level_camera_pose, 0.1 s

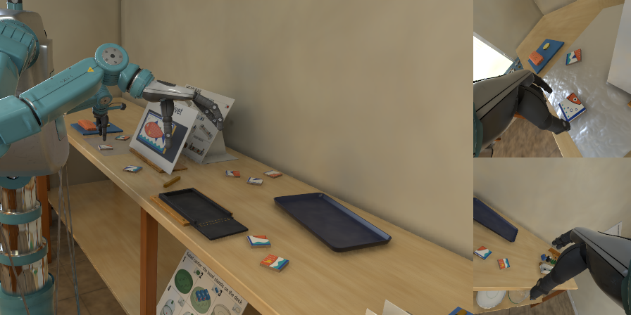R -77 239 928, 41 91 -9, 91 -40 10, 96, tips 15 -12 123, 21 106 124, 4 106 125. L -549 512 1856, 1 100 0, 44 -1 -90, 50, tips 15 -2 124, 15 -91 125, 6 -44 74. Base. Camera 572, 2 29 96, 100 -7 0
R481560482541591491591460510096t500500500i500500500m500500500 L363628714501600500544499410050t500500500i500500500m500500500 B500500500

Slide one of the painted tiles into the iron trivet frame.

L364630714501600500544499410051t500499500
